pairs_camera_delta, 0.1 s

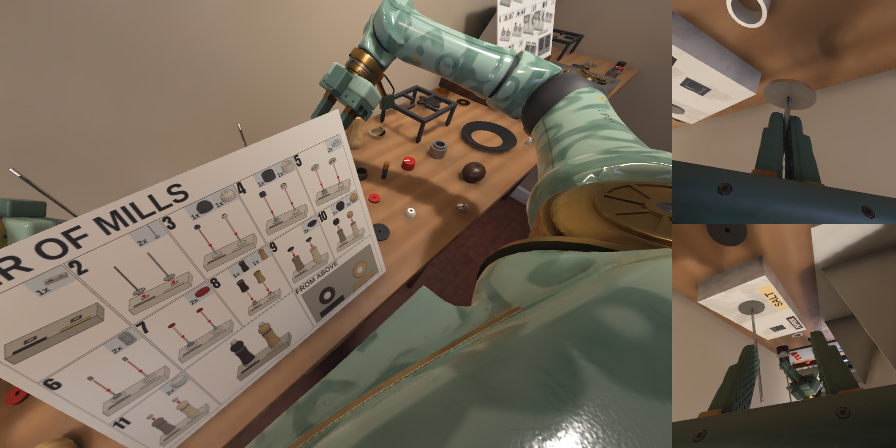R -33 -172 461, -60 74 31, 56 67 -49, 49. L -400 9 398, 10 -5 99, -99 -12 9, 5. Base. Head -39 53. Camera 428, 0 -60 -80

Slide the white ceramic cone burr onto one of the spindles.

R: position x=+39 y=-9 z=-17 rotation rx=+0.5 ry=+3.3 rz=+1.9 | L: position x=+23 y=-13 z=+2 rotation rx=+0.5 ry=+5.7 rz=+7.6 grip=-4 | base forward=+0 left=+0 turn_left=+0.0
